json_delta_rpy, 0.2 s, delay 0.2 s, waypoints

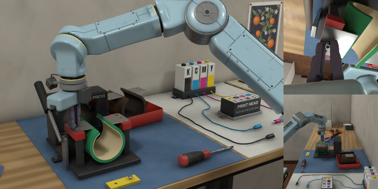R 474 454 126, 0 0 -100, 52 -85 0, 10. Camera -409 760 497, 83 -47 -31, -49 -87 0

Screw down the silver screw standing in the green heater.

{"arm": {"position": {"x": -0.1, "y": -0.1, "z": -0.1}, "rotation": {"roll": 0.0, "pitch": 0.0, "yaw": -14.5}, "grip": 0.00}}
